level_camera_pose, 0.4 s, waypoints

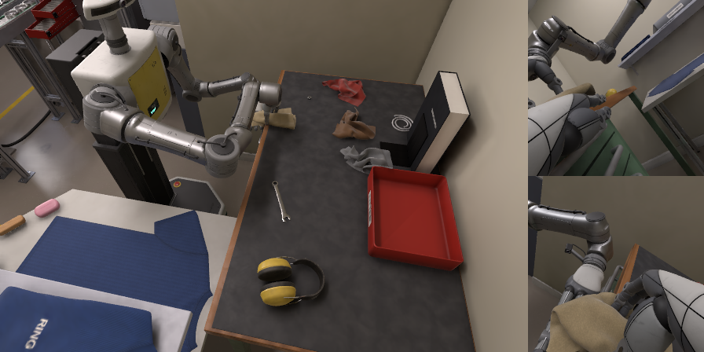R 10 879 1032, -9 100 2, 23 0 97, 56, tips 13 14 134, 25 85 135, 7 87 135, -11 86 132. L -57 1000 1060, 2 77 -64, -2 64 77, 38, tips 31 -105 101, 29 -152 108, 4 -165 110, -19 -155 106. Base. Camera 1820, -1 78 62, 100 1 0
R503720508491600502523500597056t500500500i500500500m500500500r500500500 L486750515502577436498564577038t500500500i500500500m500500500r500500500 B500500500

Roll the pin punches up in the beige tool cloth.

R502721508491600502523500597082t498488500i500514500m500512500r500514499 L486750515502577437497563577039t500501500i500497496r500498498
